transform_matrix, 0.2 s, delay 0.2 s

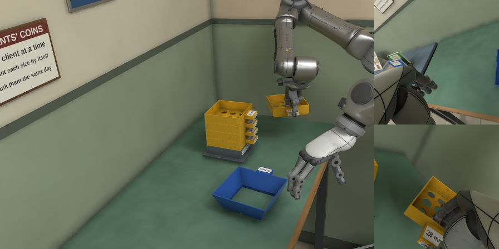R 358 -359 149, 0 1 -100, -22 -98 -1, 32, tips 14 25 134, 26 73 136, 7 74 135, -11 45 61. L 581 215 240, 0 0 -100, -100 0 0, 104, tips 9 10 133, 25 -112 135, 6 -113 135, -11 -113 131. Base. Camera 1003 924 807, -16 -89 -44, -97 22 -10
right matrix: 0.976 -0.216 -0.004 0.358 -0.216 -0.976 0.009 -0.359 -0.006 -0.007 -1.000 0.149; gripper: 0.032; thumb: 0.014 0.025 0.134; index: 0.026 0.073 0.136; middle: 0.007 0.074 0.135; ring: -0.011 0.045 0.061
left matrix: 0.000 -1.000 -0.003 0.581 -1.000 0.000 0.001 0.215 -0.001 0.003 -1.000 0.240; gripper: 0.104; thumb: 0.009 0.010 0.133; index: 0.025 -0.112 0.135; middle: 0.006 -0.113 0.135; ring: -0.011 -0.113 0.131
base: 0.000 0.000 0.000

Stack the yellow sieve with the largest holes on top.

right matrix: 0.992 0.123 0.003 0.412 0.123 -0.992 0.002 -0.347 0.003 -0.002 -1.000 0.234; gripper: 0.018; thumb: 0.019 0.066 0.117; index: 0.022 0.050 0.127; middle: 0.006 0.053 0.126; ring: -0.011 0.046 0.060
left matrix: 0.000 -1.000 -0.002 0.580 -1.000 0.000 0.001 0.215 -0.001 0.002 -1.000 0.240
